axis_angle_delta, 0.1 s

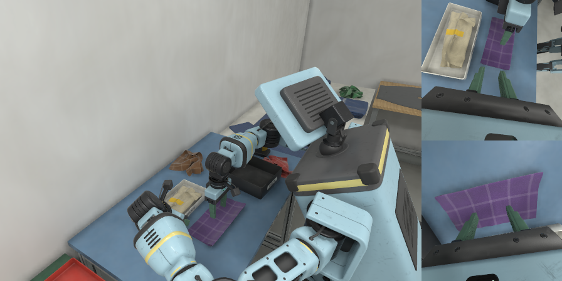R 448 159 57, -1 1 -100, 1 100 1, 62. L 479 340 140, 0 -64 -76, -100 0 0, 32. Base. Camera 37 838 821, 47 -72 -50, -84 -54 -1

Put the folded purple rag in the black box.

right position: 0.1 0.0 -1.3
left position: 0.0 0.0 0.0
base: 0.0 0.0 0.0
